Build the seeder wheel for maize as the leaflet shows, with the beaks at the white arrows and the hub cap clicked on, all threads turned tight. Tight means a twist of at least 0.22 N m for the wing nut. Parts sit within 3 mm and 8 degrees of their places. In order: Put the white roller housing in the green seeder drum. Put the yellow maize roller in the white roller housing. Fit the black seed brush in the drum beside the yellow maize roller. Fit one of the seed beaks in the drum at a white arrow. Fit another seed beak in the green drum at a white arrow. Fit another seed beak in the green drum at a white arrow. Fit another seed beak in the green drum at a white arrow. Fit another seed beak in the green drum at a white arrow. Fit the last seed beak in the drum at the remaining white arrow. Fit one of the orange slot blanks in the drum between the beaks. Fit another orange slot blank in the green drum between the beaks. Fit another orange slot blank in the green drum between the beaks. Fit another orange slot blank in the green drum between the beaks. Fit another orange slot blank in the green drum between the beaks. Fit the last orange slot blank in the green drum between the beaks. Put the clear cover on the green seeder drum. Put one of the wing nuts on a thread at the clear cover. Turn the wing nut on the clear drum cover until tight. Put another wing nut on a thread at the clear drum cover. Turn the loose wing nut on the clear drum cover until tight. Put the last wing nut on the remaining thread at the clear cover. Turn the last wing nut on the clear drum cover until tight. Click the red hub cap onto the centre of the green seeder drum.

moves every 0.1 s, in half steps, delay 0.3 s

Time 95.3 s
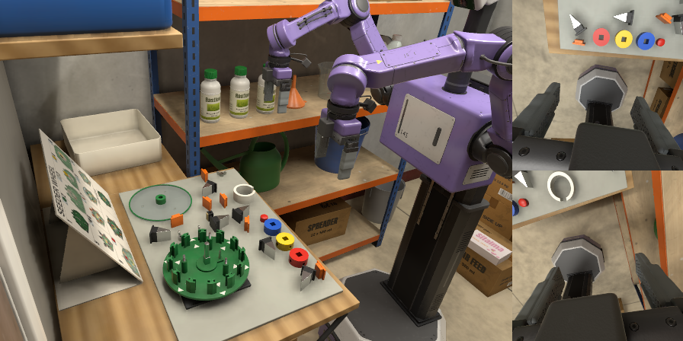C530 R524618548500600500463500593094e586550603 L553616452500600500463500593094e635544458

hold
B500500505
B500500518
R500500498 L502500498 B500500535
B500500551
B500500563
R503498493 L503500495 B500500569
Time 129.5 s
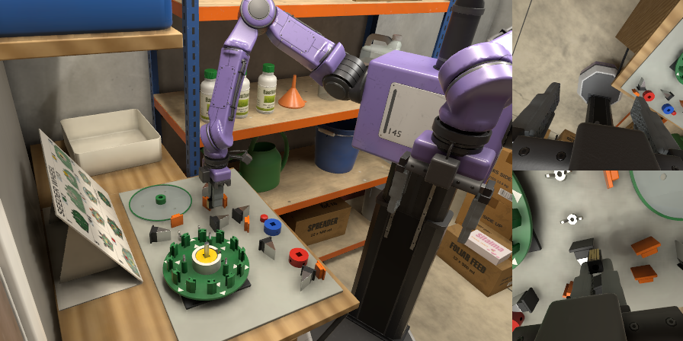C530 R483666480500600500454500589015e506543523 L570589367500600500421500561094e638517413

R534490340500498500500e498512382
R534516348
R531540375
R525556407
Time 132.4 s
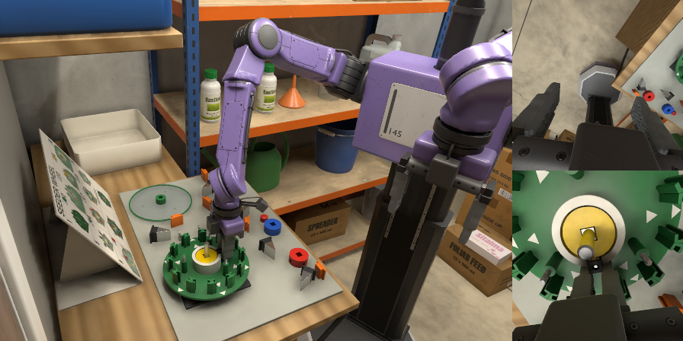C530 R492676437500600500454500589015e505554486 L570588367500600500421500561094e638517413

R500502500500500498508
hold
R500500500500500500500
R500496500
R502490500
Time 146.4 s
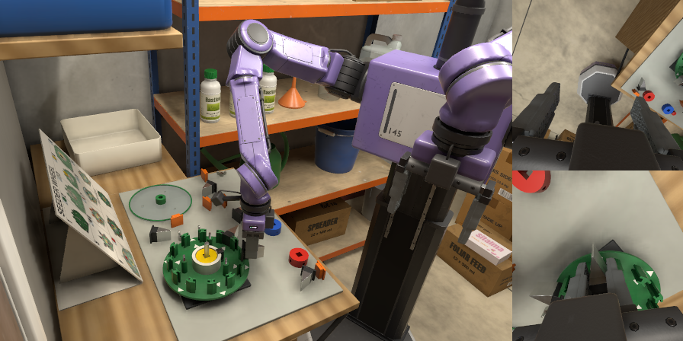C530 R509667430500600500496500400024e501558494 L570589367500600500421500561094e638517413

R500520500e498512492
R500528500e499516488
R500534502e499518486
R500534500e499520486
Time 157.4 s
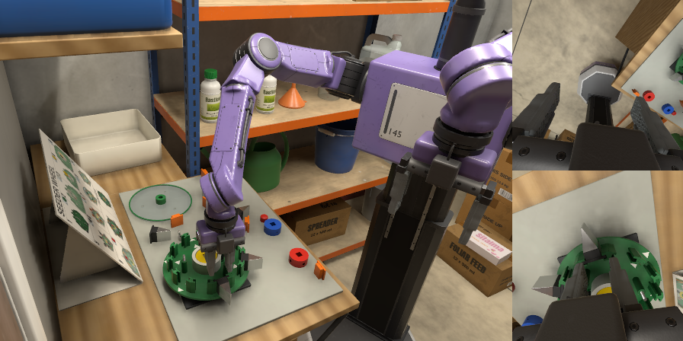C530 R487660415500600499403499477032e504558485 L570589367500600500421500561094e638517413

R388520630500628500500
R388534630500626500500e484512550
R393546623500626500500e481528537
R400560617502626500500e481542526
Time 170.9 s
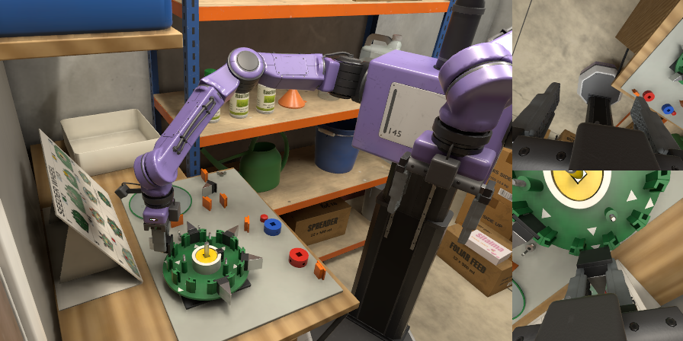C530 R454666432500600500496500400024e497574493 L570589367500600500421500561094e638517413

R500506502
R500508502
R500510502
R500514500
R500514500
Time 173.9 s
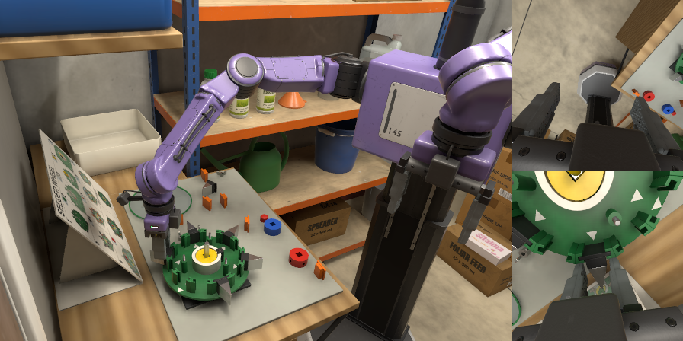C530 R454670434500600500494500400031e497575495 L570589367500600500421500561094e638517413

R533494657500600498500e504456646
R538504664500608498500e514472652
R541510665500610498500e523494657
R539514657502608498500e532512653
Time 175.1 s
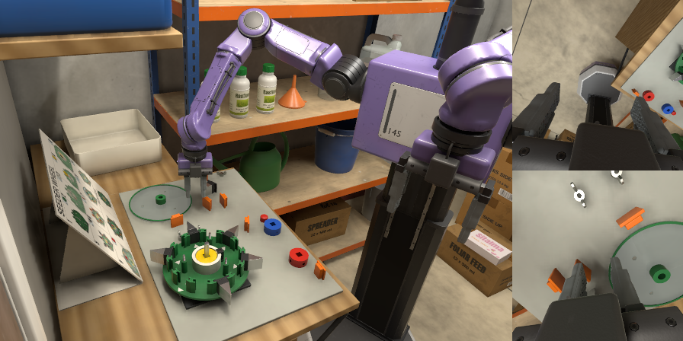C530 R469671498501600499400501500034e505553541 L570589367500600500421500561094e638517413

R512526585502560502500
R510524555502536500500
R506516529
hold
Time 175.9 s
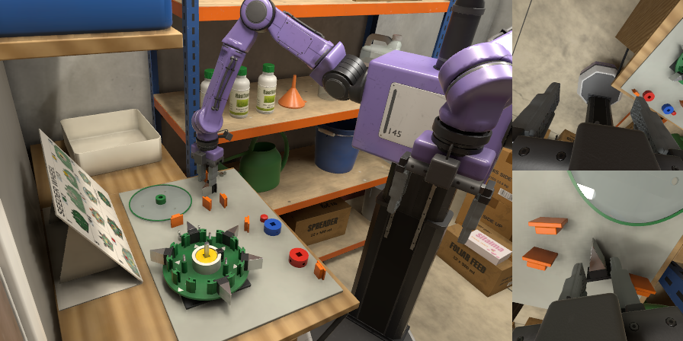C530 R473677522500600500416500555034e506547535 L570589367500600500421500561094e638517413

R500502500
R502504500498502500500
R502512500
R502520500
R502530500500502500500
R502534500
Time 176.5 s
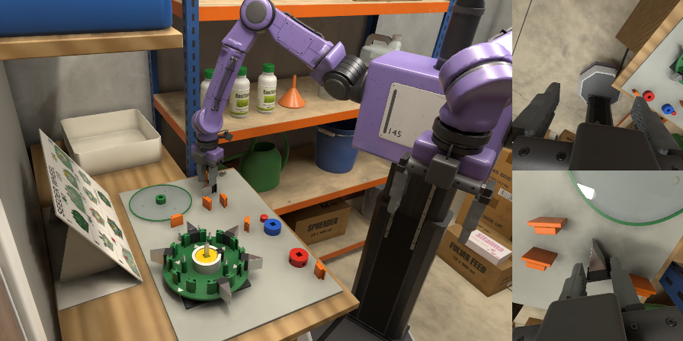C530 R473678522500600500417500555034e506547535 L570589367500600500421500561094e638517413

R502534502
R500526500
R500518500
hold
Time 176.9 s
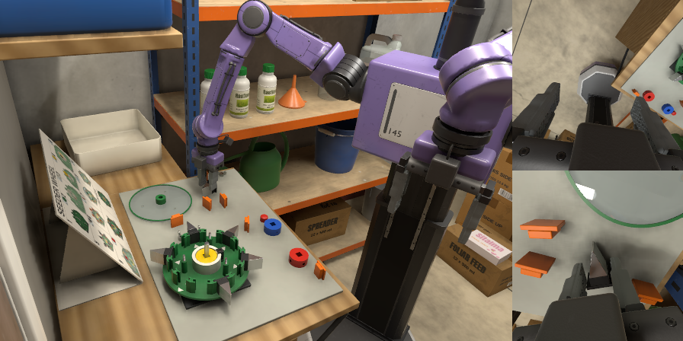C530 R473683522500600500417500556034e504551535 L570589367500600500421500561094e638517413

R500504500500500502466
hold
hold
R500500500500500500500
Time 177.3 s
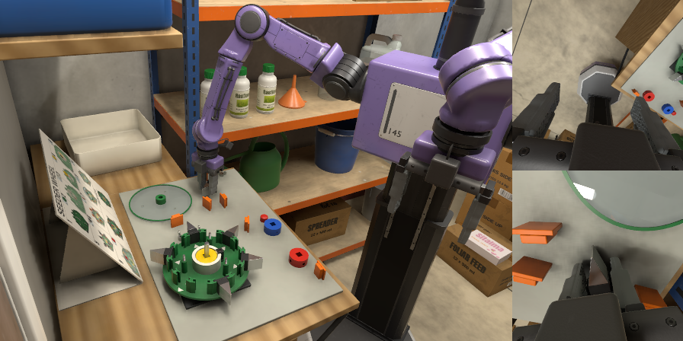C530 R473685522500600500417500556024e503553534 L570589367500600500421500561094e638517413

R500498500
R500494500
R502480498
R499454488
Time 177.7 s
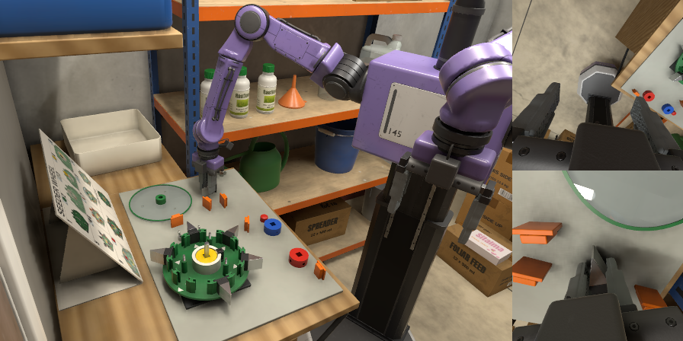C530 R473685522500600500417500556024e503553534 L570589367500600500421500561094e638517413

R499428467
R496408431
R495402397
R492410367500498500500
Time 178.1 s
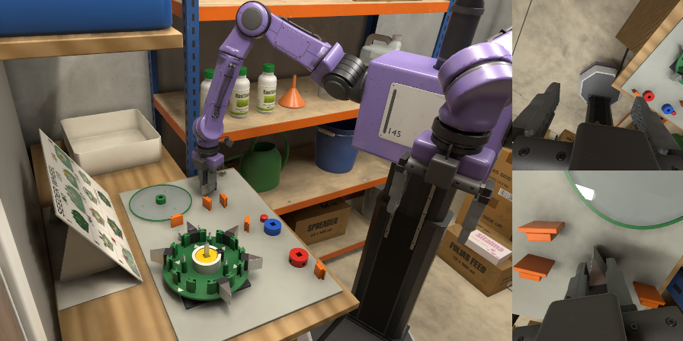C530 R473680520499600500417500556024e505548533 L570589367500600500421500561094e638517413

R493426348e514460430
R493440338
R493452332500498498500
R493460330
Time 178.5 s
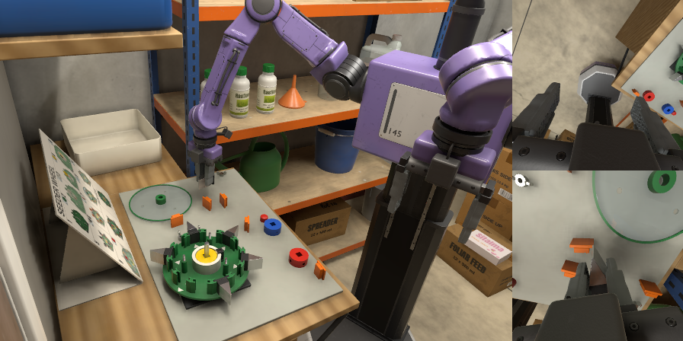C530 R472665502499600500417499556024e509538524 L570589367500600500421500561094e638517413

R492468326
R492476324498498500500
R492482324
R494488324
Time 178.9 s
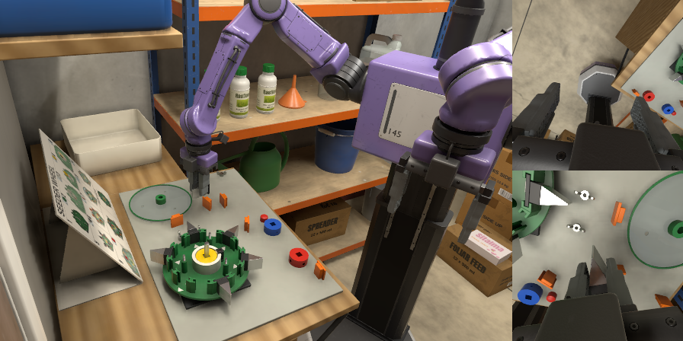C530 R470658476500600501417499555024e509537509 L570589367500600500421500561094e639517413

R492494324498498500500
R492500324
R492508326498498500500
R491518330498498500500
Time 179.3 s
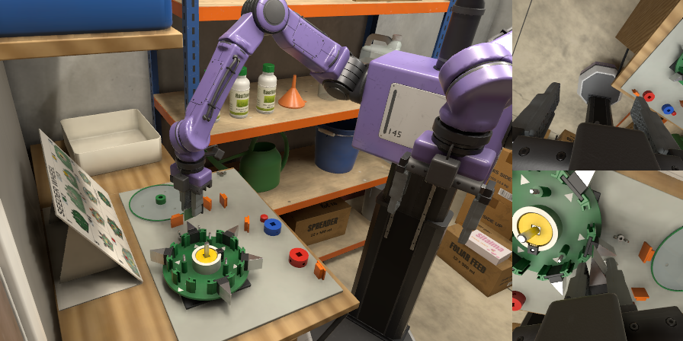C530 R469656448500600501416499554024e509542492 L570589367500600500421500561094e639517413

R492528344
R493538371498498500500
R494544405
R496542442
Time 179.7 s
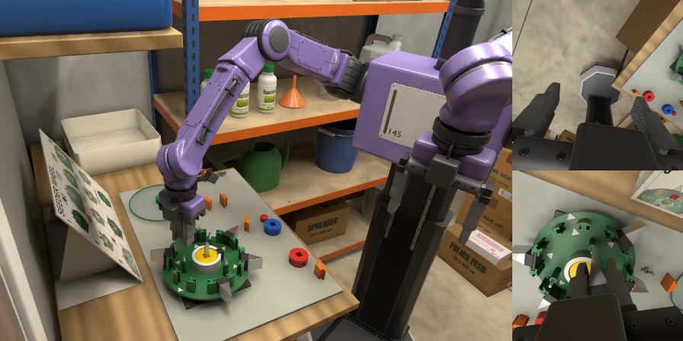C530 R468658421500600501416500554024e510556475 L570589367500600500421500561094e639517413

R494534473
R496520491
hold
hold
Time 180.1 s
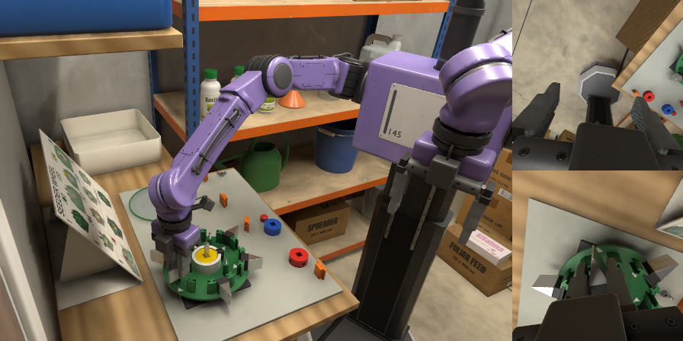C530 R467665408501600501415500553024e512570466 L570589367500600500421500561094e639517413

R498500500
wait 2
R498502500
R496504501
R496506501
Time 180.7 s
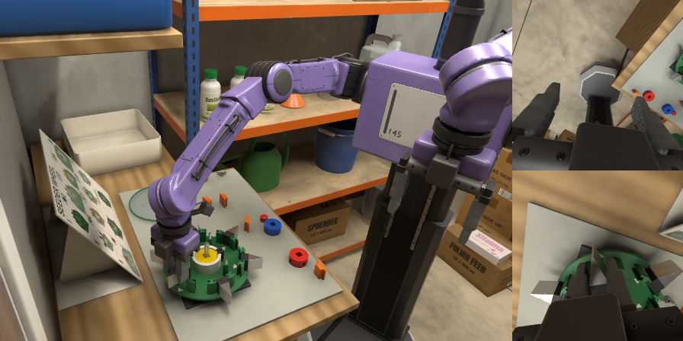C530 R467666408500600500415500553024e512571466 L570589367500600500421500561094e638517413

R498508500
R500510500
R500512500
R500514500
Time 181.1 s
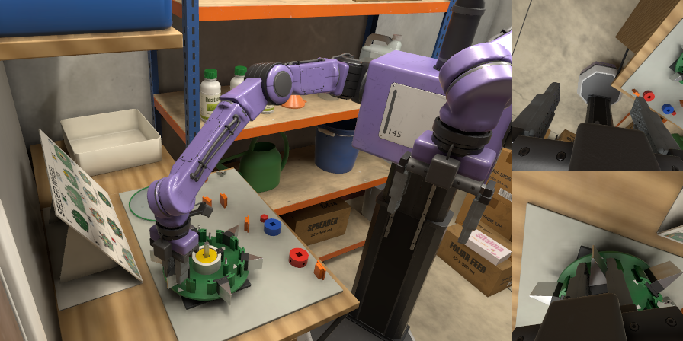C530 R466667408500600500415500553024e512572466 L570589367500600500421500561094e639517413

R500514500
R500520500
R500528500
R500534500
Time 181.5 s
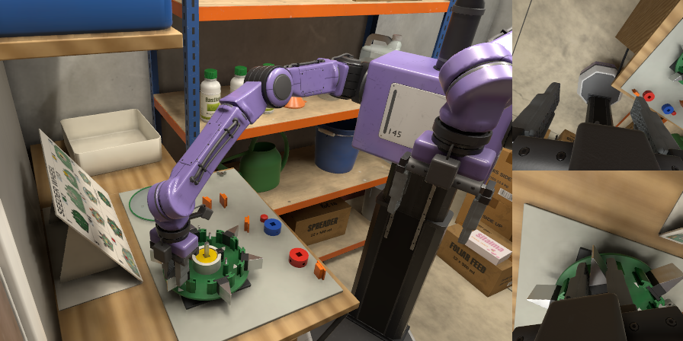C530 R466669408500600500415500553024e512574466 L570589367500600500421500561094e639517413

R500536500
R500530500
R500522500
hold
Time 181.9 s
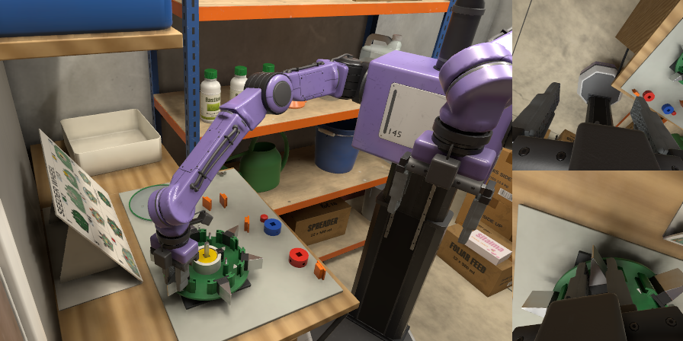C530 R466674408500600500415500553024e513578465 L570589367500600500421500561094e639517413

hold
hold
R500502500500502500510
R500502500500502500507
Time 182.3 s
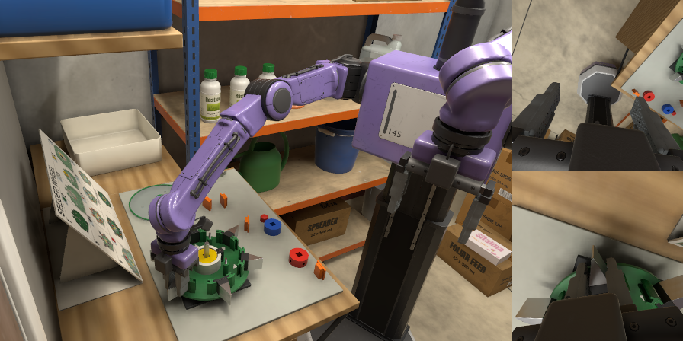C530 R466677408500600500415500553024e513581465 L570589367500600500421500561094e638517413

hold
hold
R500498500
R500492500
R500482500
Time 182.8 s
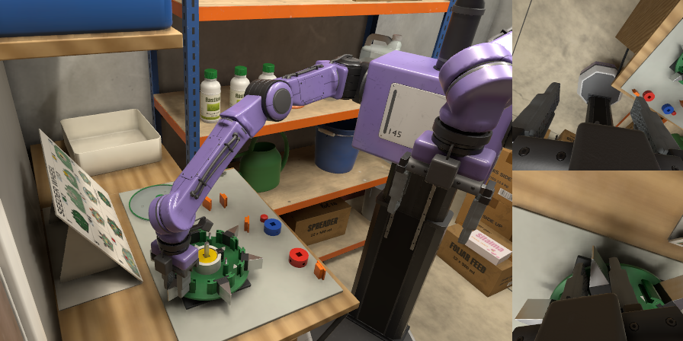C530 R466677408500600500416500554031e513581465 L570589367500600500421500561094e638517413

R500466500
R499448504
R496432521500502500500
R493424546500506500500e482406541
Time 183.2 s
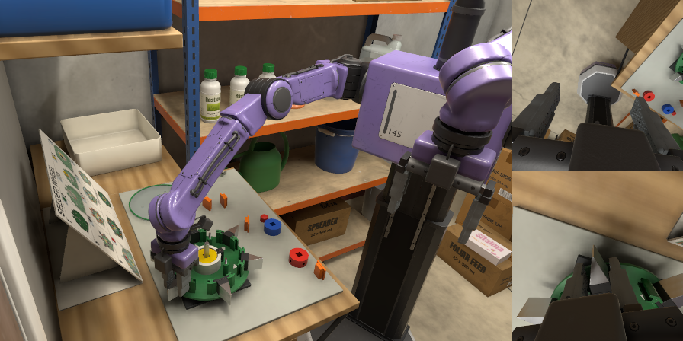C530 R466675408500600500416500554031e513579465 L570589367500600500421500561094e638517413

R487432584500512500500e475394565
R482448618500518500492
R477470646500522500500
R476488658500524498500
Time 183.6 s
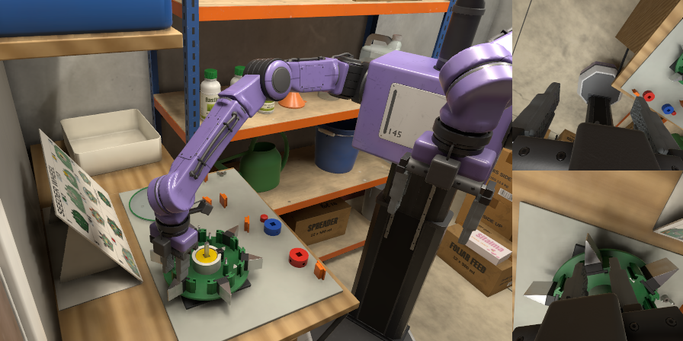C530 R465664414499600500417499556031e511565470 L570589366500600500421500561094e638517413

R475502663500524498500
R475514663502526498500
R475526663502526500500
R476536658502526500500
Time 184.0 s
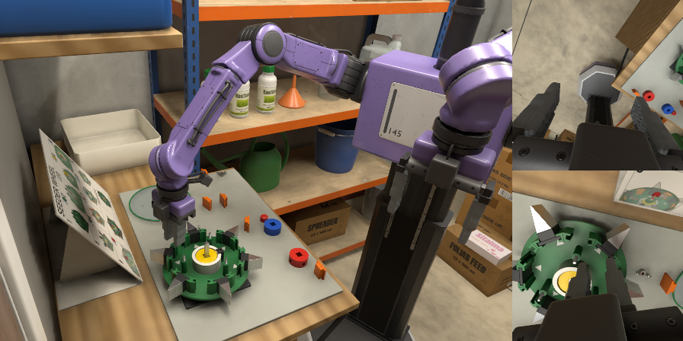C530 R461660437499600499425500566023e506552485 L570589367500600500421500561094e638517413

R476546650502526500500
R478554637500526498500
R483560612500522500500
R487560586500518500500
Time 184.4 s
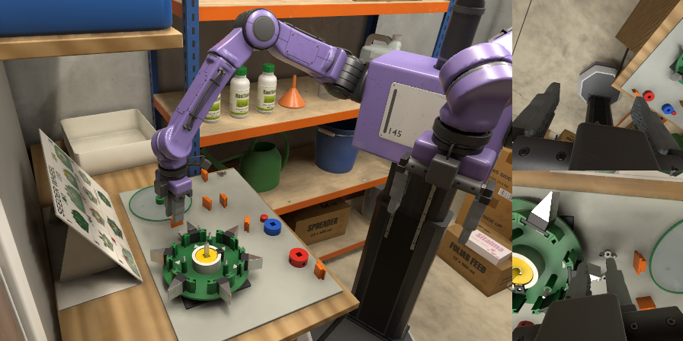C530 R457665462499600500435500576023e503549498 L570589367500600500421500561094e638517413

R493552553502512500500
R496538529
R498524511
hold
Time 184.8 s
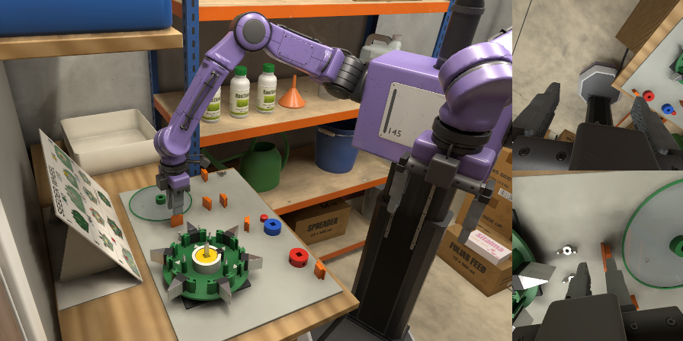C530 R454674478500600500443500582023e500554504 L570589367500600500421500561094e638517413

R500504502
hold
hold
R500502500
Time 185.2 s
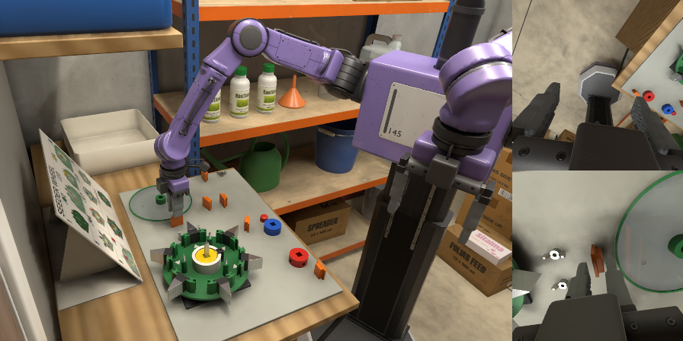C530 R454677479500600500444500583023e499556504 L570589367500600500421500561094e638517413

R500506500
R500514500
R500518500
R500520500
R500516500
hold
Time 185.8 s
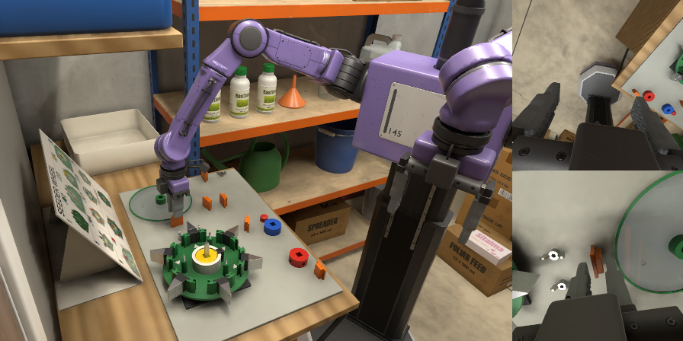C530 R454679479500600500444500583023e499557504 L570589367500600500421500561094e638517413

R502504500500502500477
hold
hold
hold
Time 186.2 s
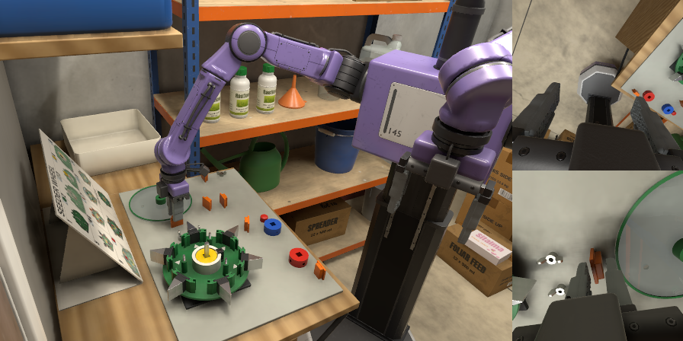C530 R454681479500600500444500583023e498559504 L570589367500600500421500561094e638517413

R500498502500498500500
R500484500500496500500
R502466498500490500500
R503430485500482500500
R508400468500474500500e524434517
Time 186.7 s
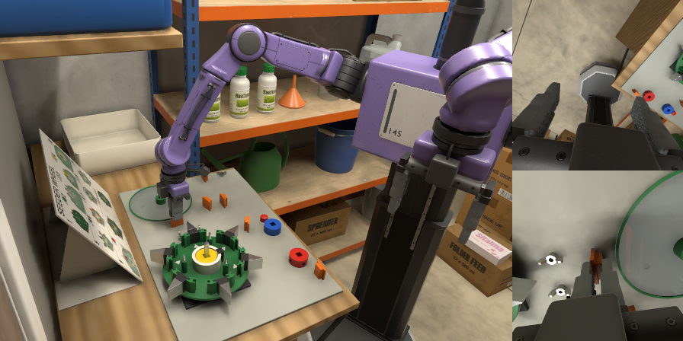C530 R454681479500600500445500583013e498558504 L570589367500600500421500561094e638517413

R515384436500466500500
R522386401500464500500
R528414371500462500500
R529448357502462500500
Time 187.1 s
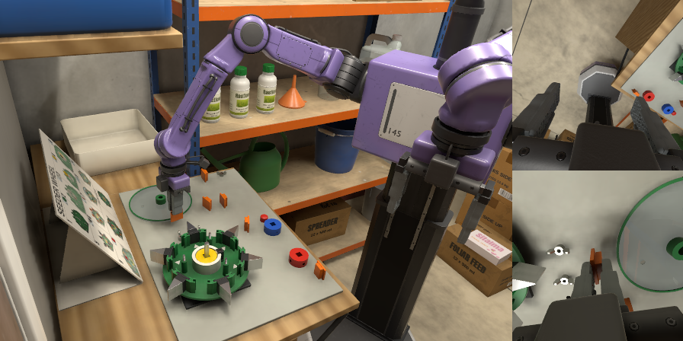C530 R455670477500600500437500577013e501550506 L570589367500600500421500561094e638517413

R529486365500466500500
R525514384500472500500
R518528421498480500500
R511530453
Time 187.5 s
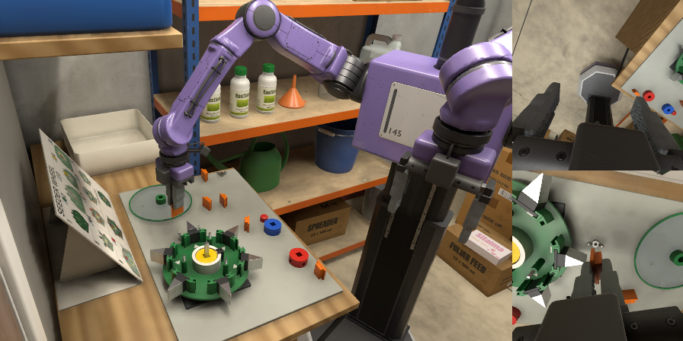C530 R459657457500600500422499563013e505546497 L570589367500600500421500561094e638517413

hold
R502510491
hold
hold
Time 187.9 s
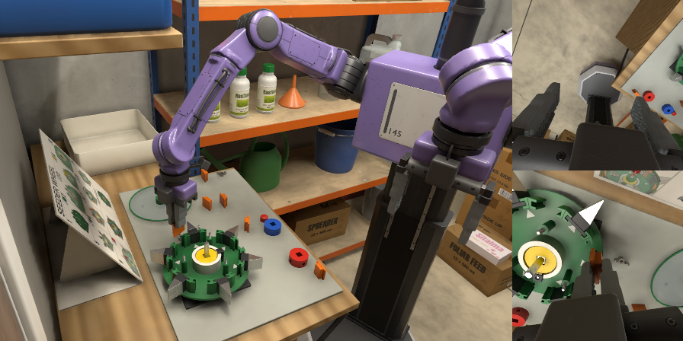C530 R461661445500600500416500554013e505550490 L570589367500600500421500561094e638517413

hold
hold
R500502500
R500504500502502498500
R500508498
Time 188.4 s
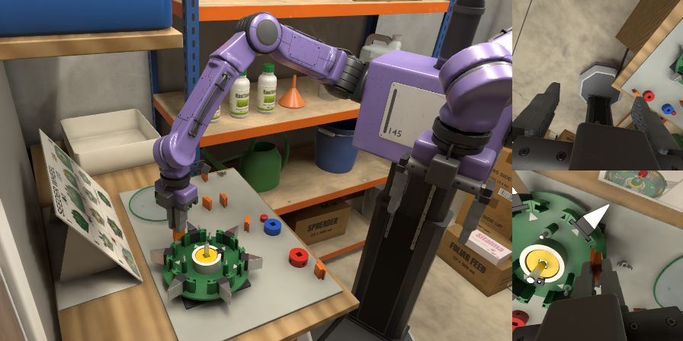C530 R462662444499600500416500554013e505550489 L570589367500600500421500561094e638517413

R498508498
R500512500500500500500
R500512500
R500512500
R500512500
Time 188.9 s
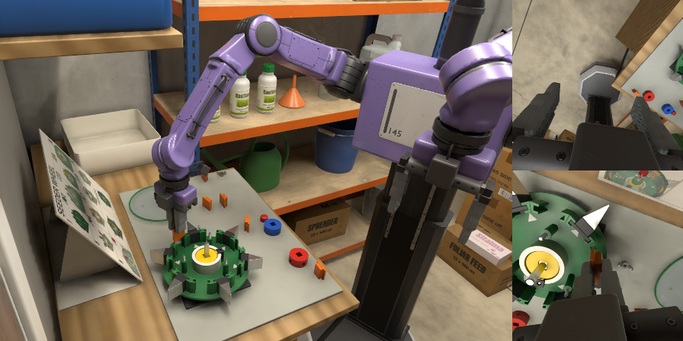C530 R461663444500600500416500554013e505552489 L570589367500600500421500561094e638517413

R500518500
R500524500
R500528500
R500528500
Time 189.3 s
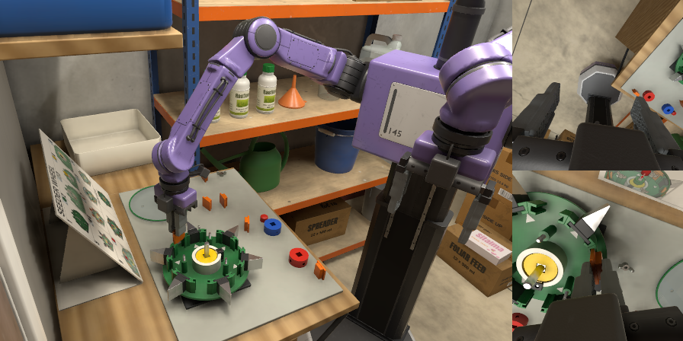C530 R462665444500600500416500554013e504553488 L570589367500600500421500561094e638517413

R500524500
R500518502
R500510500
hold
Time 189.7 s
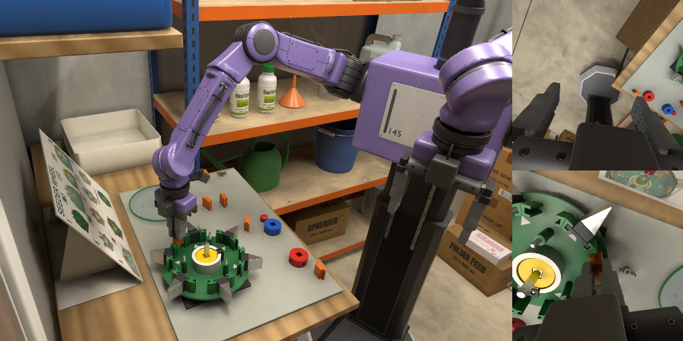C530 R462669444500600500416500554013e504556487 L570589367500600500421500561094e638517413

hold
hold
R500502500500500500510
R500502500500500500508
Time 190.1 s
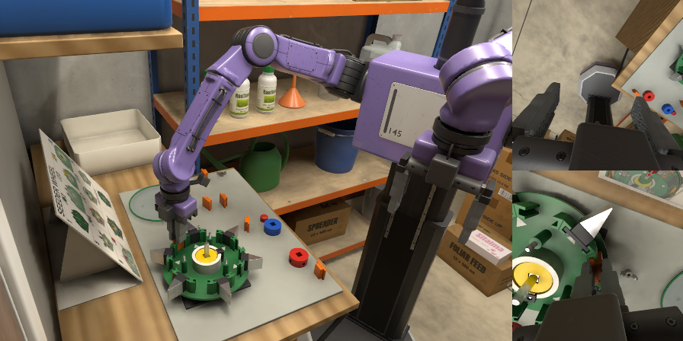C530 R462671444500600500416500554013e503557487 L570589367500600500421500561094e638517413

hold
R500500500
R501496504500498500500
R504486520500490500500
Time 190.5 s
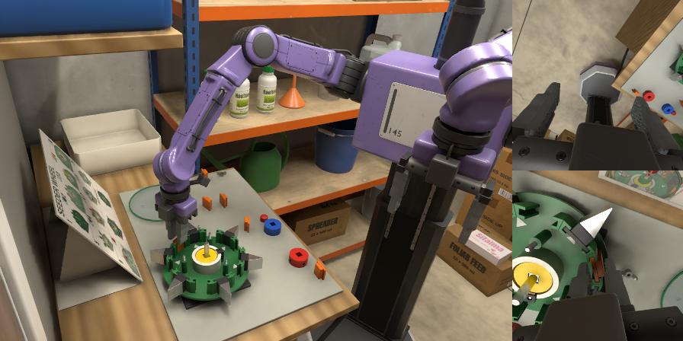C530 R462671444500600500416500554021e503557487 L570589367500600500421500561094e638517413

R509476541500476500500
R518474578500454500503
R527480611500432500500e491456602
R533492638502416500500e491462624
R537502649502408500500
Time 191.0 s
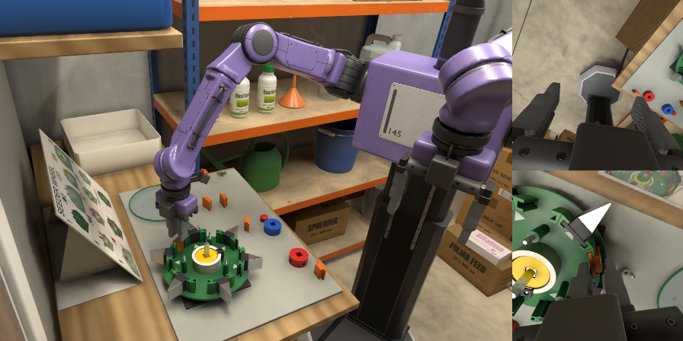C530 R462669447500600500412500548021e503553492 L570589366500600500421500561094e638517413

R539510655502402498500
R541516655502400498500
R539524649500400498500
R539532639500402500500
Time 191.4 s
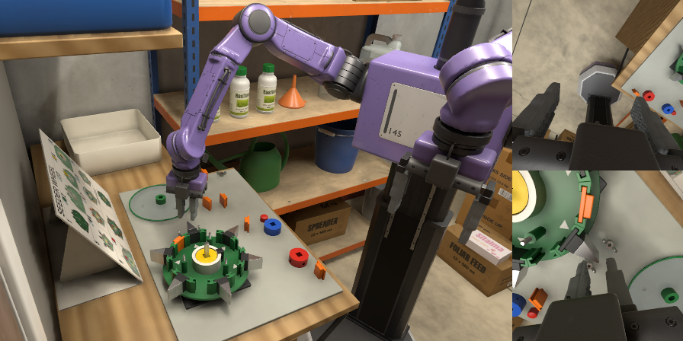C530 R467667468499600500400499506024e502547512 L570589367500600500421500561094e638517413

R535538617500412500500
R528542592502426500500e509514551
R517538562502450500500e501514522
R510532537502472500500
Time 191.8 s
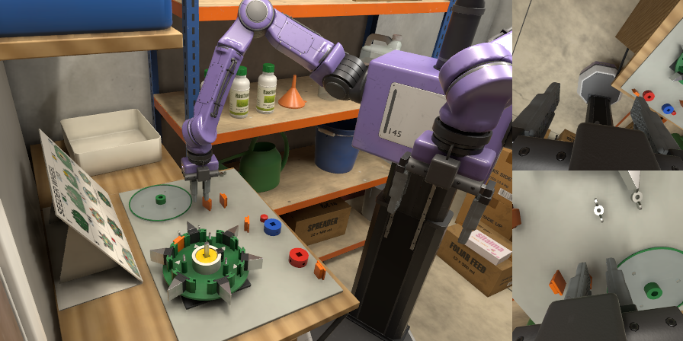C530 R472670492500600499412499453024e504548532 L570589367500600500421500561094e638517413

R504520518502488500500
hold
hold
hold
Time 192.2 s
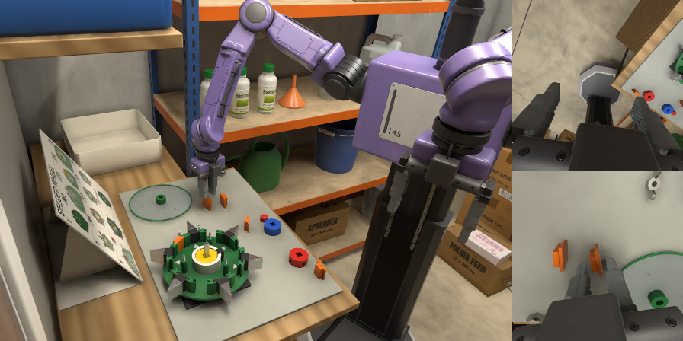C530 R475676502500600500428500431024e504550535 L570589367500600500421500561094e639517413

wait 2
R500502500500502500500
R498508500500504500500
R498514500
R498520500500504500500
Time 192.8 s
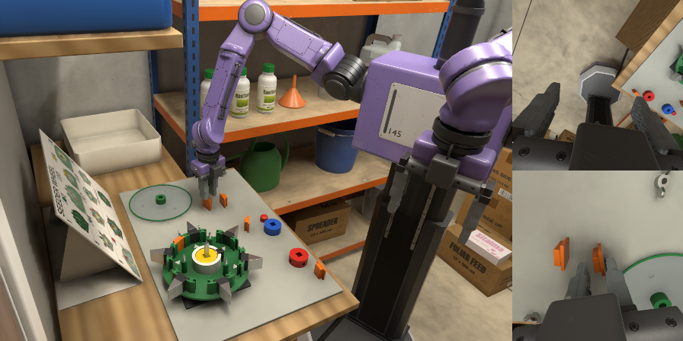C530 R475677502500600500428500430024e504551535 L570589367500600500421500561094e638517413

R500518500
R500516500
hold
R500504500498500500476
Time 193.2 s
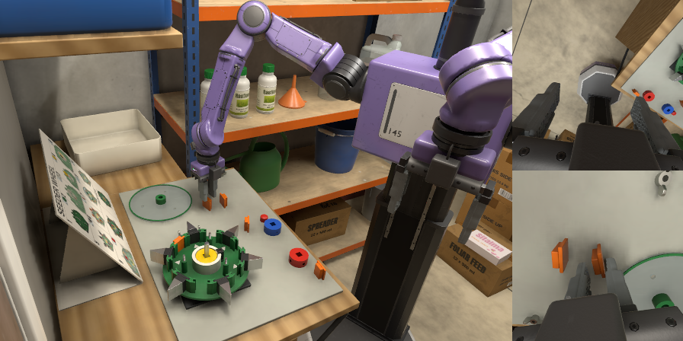C530 R475679502500600500427500432024e503553534 L570589367500600500421500561094e638517413

hold
hold
hold
R500498500
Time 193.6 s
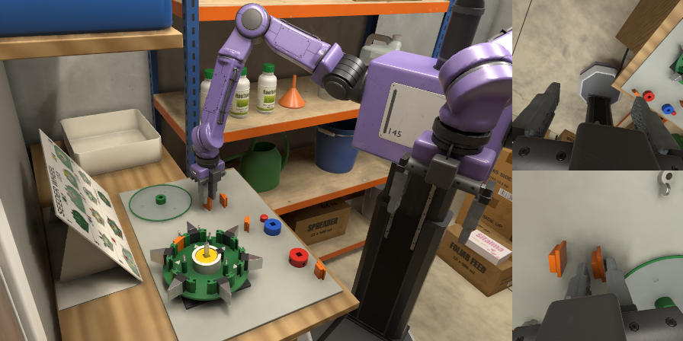C530 R475681502500600500427500432013e503554534 L570589367500600500421500561094e638517413

R501490494500494500500
R503478485500486500500
R506460462500474500500
R509444437500462500500
R515434407502452500500
